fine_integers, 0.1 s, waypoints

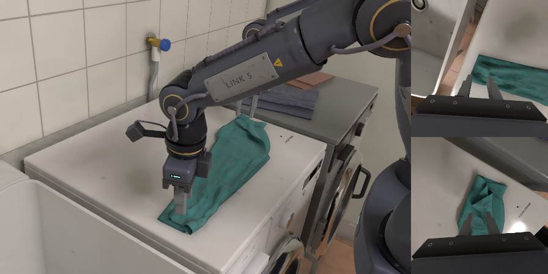R 556 -124 63, 1 0 -100, -87 -49 -1, 28. L 472 318 65, 3 -12 -99, 31 -94 13, 34. Base. Camera 174 824 525, 41 -78 -48, -86 -51 10
55566,-12414,6309,-27082,15783,-42,2774,47202,31800,6503,29753,4824,112,3360,0,0,0

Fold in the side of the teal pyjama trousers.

56210,-12760,5782,-27429,15194,-32,2774,47452,32178,6128,29916,3114,153,3360,-6,-1,0
